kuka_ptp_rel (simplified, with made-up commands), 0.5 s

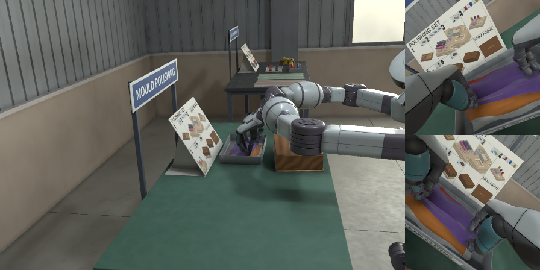R joints 118 68 -78 97 71 -62 28, 826 -428 41, 0 0 -100, 100 8 0, 21, tips 22 37 153, 30 79 154, 6 78 154. L joints 128 1 -90 78 56 -85 82, 834 -245 55, 1 0 -100, -100 -8 -1, 0, tips 21 -48 155, 25 -65 155, 6 -60 153. Torso joints 290. Base. Camera 627 1549 733, 22 -92 -31, -98 -21 -6

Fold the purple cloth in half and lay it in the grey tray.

R: PTP_REL {A1 -0.16, A2 0.61, A3 0.14, A4 0.88, A5 -0.07, A6 -0.07, A7 0.29}
R: GRIP(8.2)
R: SET_thumb({thumb_x 0.3, thumb_y 5.0, thumb_z 0.0})
R: SET_index({index_x 0.0, index_y -6.2, index_z 0.1})
R: SET_middle({middle_x 0.0, middle_y -7.3, middle_z 0.1})
